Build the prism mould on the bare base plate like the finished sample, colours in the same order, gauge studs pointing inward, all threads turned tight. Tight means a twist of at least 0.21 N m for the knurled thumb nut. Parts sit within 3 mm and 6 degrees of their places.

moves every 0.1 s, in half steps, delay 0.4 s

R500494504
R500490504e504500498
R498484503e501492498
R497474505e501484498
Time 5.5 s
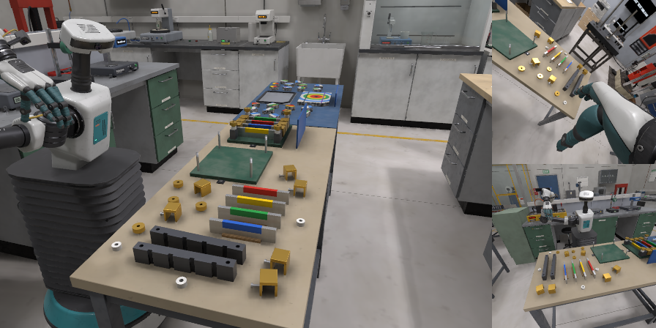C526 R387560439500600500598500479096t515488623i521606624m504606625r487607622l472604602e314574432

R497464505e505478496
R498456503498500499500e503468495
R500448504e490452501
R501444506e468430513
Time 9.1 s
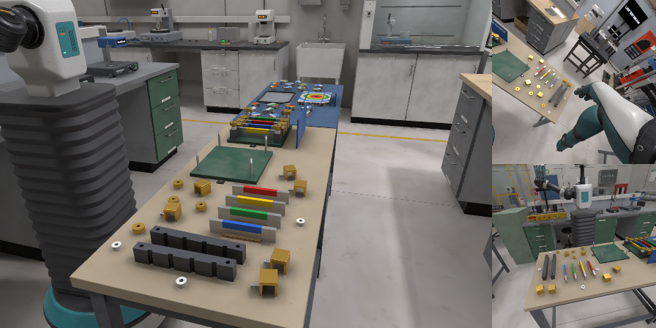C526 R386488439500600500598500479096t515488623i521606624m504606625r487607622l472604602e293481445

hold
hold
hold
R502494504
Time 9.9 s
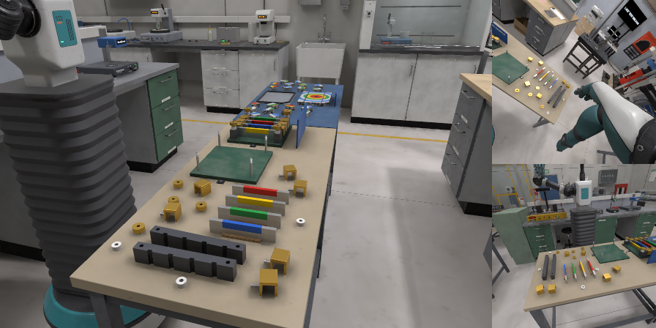C526 R386483439500600500598500479096t515488623i521606624m504606625r487607622l472604602e294477442

R513500494500498500500
R519504488498496499500
R527510484498494496500
R533514478498492496500
R539518475498492496500
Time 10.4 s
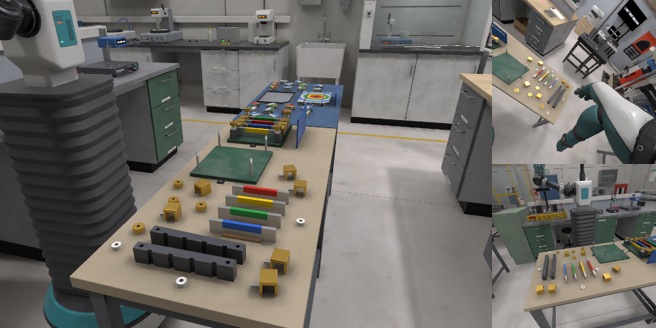C526 R387483438500600500598500479096t515488623i521606624m504606625r487607622l472604602e294477442

R543522473498492496500
R547528473498492496500
R554534470498492496500
R557542469496492495500e561566474
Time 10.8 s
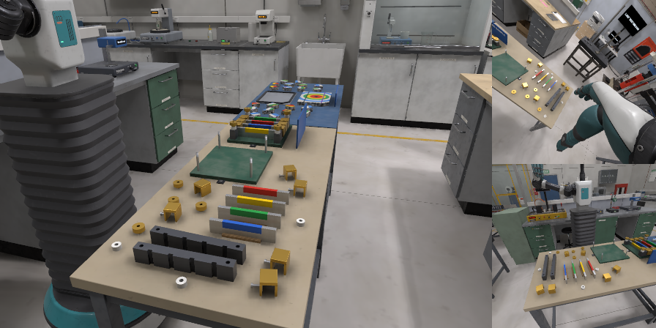C526 R391486434503600499599497484096t515488623i521606624m504606625r487607622l472604602e299483437

R560548471496492495500e571586473
R564556473498492496500e575590481
R565562475498492499500
R565568482498494499500
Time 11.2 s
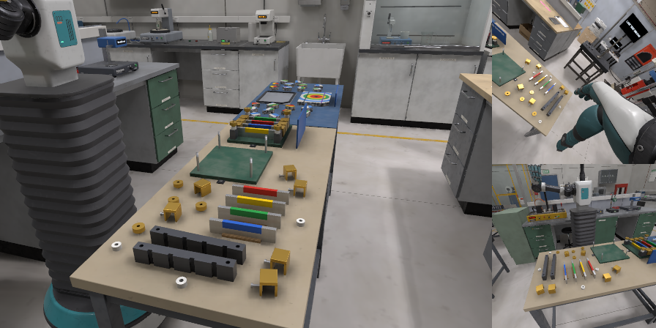C526 R401493427505600498599494490096t515488623i521606624m504606625r487607622l472604602e308492432

R567574487498494499500
R562580491500494500500
R559582499500494500500
R556584504499496502500
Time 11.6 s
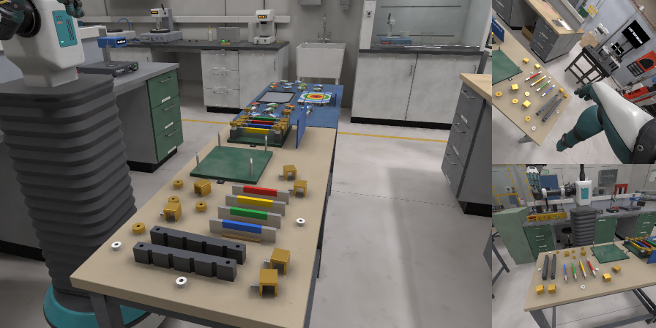C526 R413506421508600497600492495096t515488623i521606624m504606625r487607622l472604602e323510428

R552584511501496503500
R549584516502496504500
R543578522500496504500
R538572526500496504500
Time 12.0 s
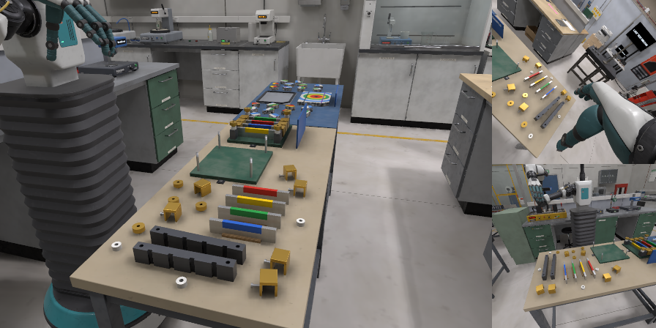C526 R426523419508600498600492499096t515488623i521606624m504606625r487607622l472604602e336526430

R533568527500496504500
R526558526501498506500
R522550525500498504500
R517540525500498504500
